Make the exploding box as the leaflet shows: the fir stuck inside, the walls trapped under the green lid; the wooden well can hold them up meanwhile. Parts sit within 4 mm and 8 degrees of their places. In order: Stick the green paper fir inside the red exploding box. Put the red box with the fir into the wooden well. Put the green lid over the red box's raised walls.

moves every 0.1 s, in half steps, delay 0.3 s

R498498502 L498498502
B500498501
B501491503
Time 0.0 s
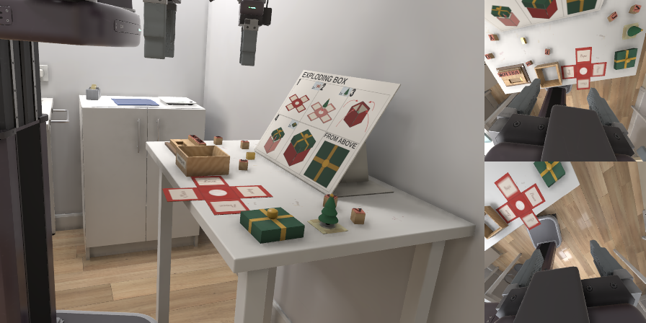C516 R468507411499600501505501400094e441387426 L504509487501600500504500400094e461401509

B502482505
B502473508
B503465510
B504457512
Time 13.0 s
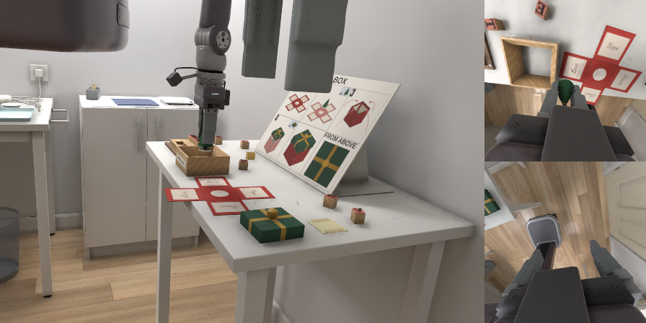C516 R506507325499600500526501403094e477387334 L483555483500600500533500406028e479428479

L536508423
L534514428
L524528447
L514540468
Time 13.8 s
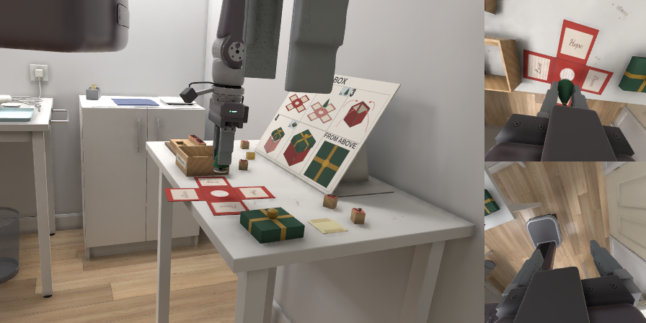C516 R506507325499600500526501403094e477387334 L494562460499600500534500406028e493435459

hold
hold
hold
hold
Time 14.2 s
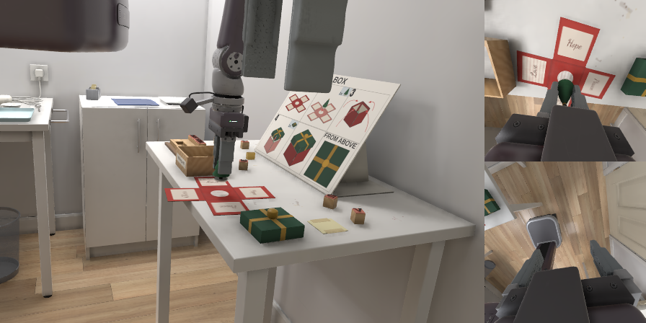C516 R506507325499600500526501403094e477387334 L495565460500600500534500406028e494439459

hold
L498516500
L498534500
L498536500
L498528500
L496520500
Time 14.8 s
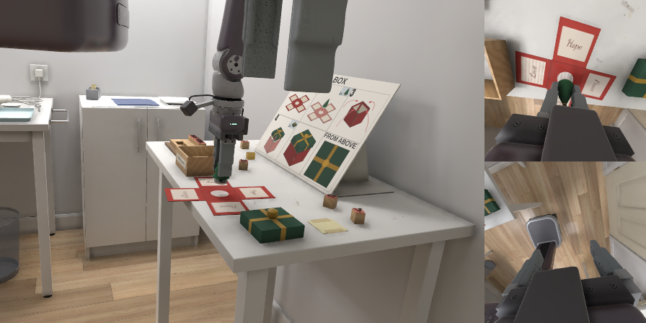C516 R506507325499600500526501403094e477387334 L495568460500600500534500406028e494440459

L498514500
L498508500
hold
L498506500
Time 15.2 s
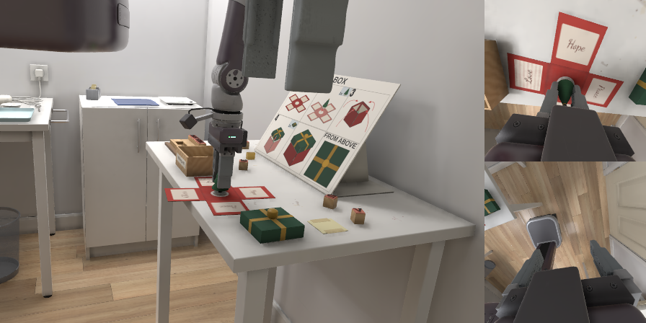C516 R506507325499600500526501403094e477387334 L495574460500600500534500406029e495447460

hold
hold
L498490498
L500474496
L500454496
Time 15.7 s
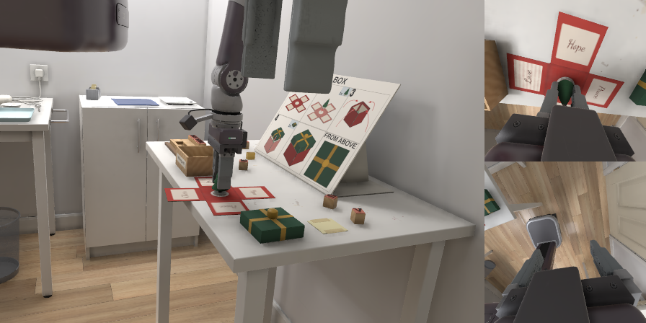C516 R506507325499600500526501403094e477387334 L495574460500600500534500406029e495447460

L499442494
L499436492
L501436494
L502448496
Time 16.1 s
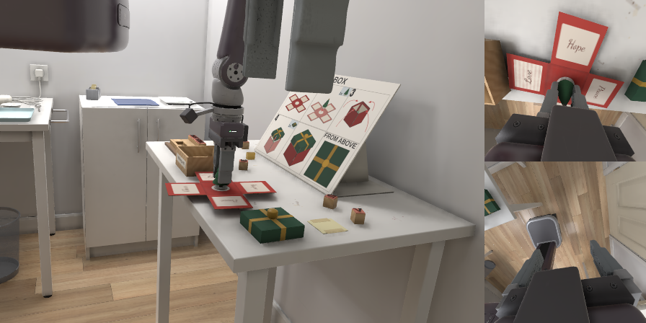C516 R507507325499600500526501403094e477387334 L495569459500600500534500406029e495442459

L500466496
L500484498
hold
hold
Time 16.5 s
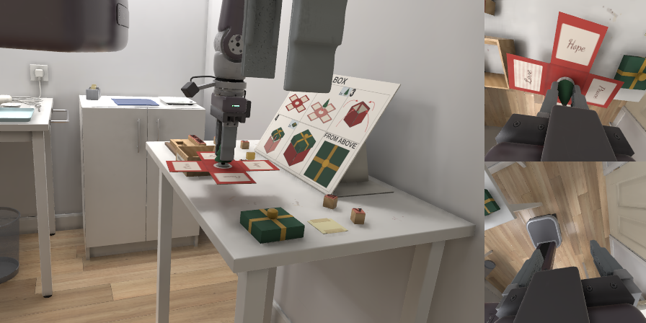C516 R506507325499600500526501403094e477387334 L495556458500600500534500406029e492430457

hold
hold
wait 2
L498498500
hold
